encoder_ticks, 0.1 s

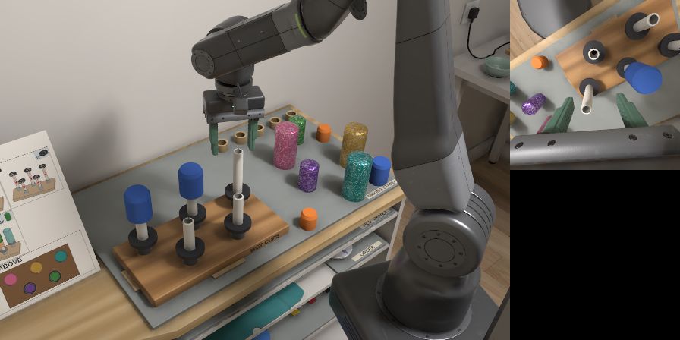R joints -42 28 94 0 58 45, 430 241 221, 0 0 -100, 6 100 0, 64. Torso joints 532. Base. Camera -401 497 839, 74 -27 -62, -32 -95 3
1575,2363,3118,2047,2710,2563,64,532,0,0,2048

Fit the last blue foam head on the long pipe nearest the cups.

1646,2340,3164,2047,2687,2520,64,532,0,0,2048
